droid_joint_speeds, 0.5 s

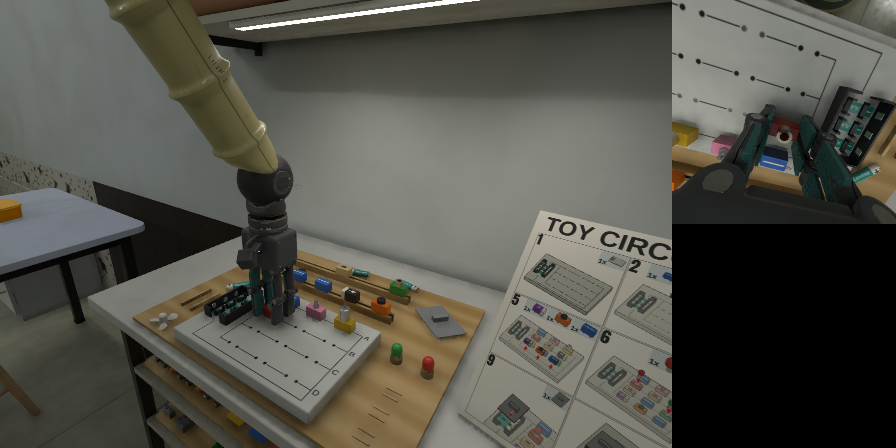R joints 133 4 -19 103 20 -33 -7, 713 -425 856, 0 0 -100, 45 89 0, 33. Torso joints 596. Camera 197 -602 1213, 93 12 -35, 13 -99 1

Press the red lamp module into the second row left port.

[0.00, 0.00, 0.00, 0.00, 0.00, 0.00, 0.00, 0.59, 0.001]
